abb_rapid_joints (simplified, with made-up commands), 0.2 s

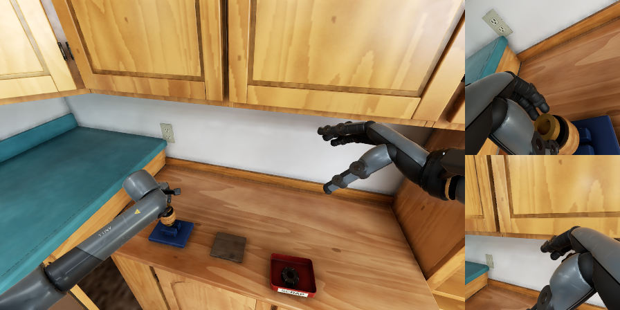R joints 31 58 -2 128 -108 56 -124, 478 -45 514, 19 75 -64, 92 9 38, 96, tips 17 -13 122, 29 106 123, 6 107 125, -18 107 121. L joints 0 51 -9 111 22 -73 54, 541 419 161, 0 -1 -100, -88 -48 0, 39, tips 16 -18 123, 26 -74 125, 6 -73 124, -13 -40 62. Torso joints 691. Base. Camera 134 28 723, 79 26 -55, 31 -95 0
T_ROB_R: MoveAbsJ [30.9,58.4,-1.8,128.2,-107.9,56.3,-124.0], v10, fine, tool0;
T_ROB_R: g_MoveTo 96.0;
T_ROB_R: Set_thumb [16.8,-12.7,121.9];
T_ROB_R: Set_index [29.1,106.0,123.5];
T_ROB_R: Set_middle [5.6,107.0,124.6];
T_ROB_R: Set_ring [-18.0,106.8,121.1];
T_ROB_L: MoveAbsJ [0.1,50.7,-9.3,111.4,21.7,-73.2,53.7], v10, fine, tool0;
T_ROB_L: g_MoveTo 39.0;
T_ROB_L: Set_thumb [16.0,-18.3,123.1];
T_ROB_L: Set_index [26.0,-74.4,124.7];
T_ROB_L: Set_middle [5.6,-73.4,124.0];
T_ROB_L: Set_ring [-13.2,-40.1,62.4];
Set_torso [690.7];
Set_base [0.0,0.0,0.0];

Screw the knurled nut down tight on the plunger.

T_ROB_L: MoveAbsJ [7.9,42.4,-13.4,106.3,7.6,-92.1,75.9], v200, fine, tool0;
T_ROB_L: g_MoveTo 31.8;
T_ROB_L: Set_thumb [17.0,-22.8,124.1];
T_ROB_L: Set_index [26.0,-69.8,124.7];
T_ROB_L: Set_middle [5.6,-70.1,125.0];
T_ROB_L: Set_ring [-13.2,-40.0,66.6];
